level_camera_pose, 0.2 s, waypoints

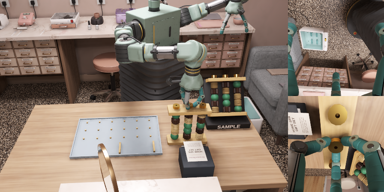R 179 656 942, 0 100 0, 43 0 90, 22, tips 0 -19 146, 17 9 146, -17 10 146. L 475 519 1477, 0 100 0, -78 0 -62, 142, tips 0 82 147, 71 -41 147, -71 -41 147. Base. Camera 859, -1 54 84, 100 2 0
R545664485500600500543500590022t500500500i500500500m500500500 L619630619500600500422500438142t500500500i500500500m500500500 B500500500

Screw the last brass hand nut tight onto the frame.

R545664485500600500585500553007t500508497i488497495m511492494
